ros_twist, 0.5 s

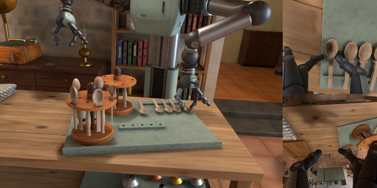R 521 -296 282, 38 20 -90, -41 91 2, 44, tips 0 -32 144, 23 103 129, 0 30 147, -23 103 129. L 383 303 37, 15 11 -98, 55 -84 0, 30, tips 0 25 145, 23 -101 131, 0 -23 146, -23 -101 131. Base. Camera 1376 484 451, -86 -36 -35, -41 91 6

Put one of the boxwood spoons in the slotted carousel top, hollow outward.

right_twist: {linear: {x: 0.000, y: 0.000, z: 0.000}, angular: {x: 0.00, y: 0.00, z: 0.00}}
right_gripper: {position: 0.044}
right_thumb: {thumb_x: 0.000, thumb_y: 0.000, thumb_z: 0.000}
right_index: {index_x: 0.000, index_y: 0.000, index_z: 0.000}
right_middle: {middle_x: 0.000, middle_y: 0.000, middle_z: 0.000}
right_ring: {ring_x: 0.000, ring_y: 0.000, ring_z: 0.000}
left_twist: {linear: {x: 0.001, y: -0.004, z: 0.010}, angular: {x: 0.00, y: 0.00, z: 0.00}}
left_gripper: {position: 0.031}
left_thumb: {thumb_x: 0.000, thumb_y: 0.000, thumb_z: 0.000}
left_index: {index_x: 0.000, index_y: 0.000, index_z: 0.000}
left_middle: {middle_x: 0.000, middle_y: 0.000, middle_z: 0.000}
left_ring: {ring_x: 0.000, ring_y: 0.000, ring_z: 0.000}
cmd_vel: {linear: {x: 0.000, y: 0.000}, angular: {z: 0.000}}
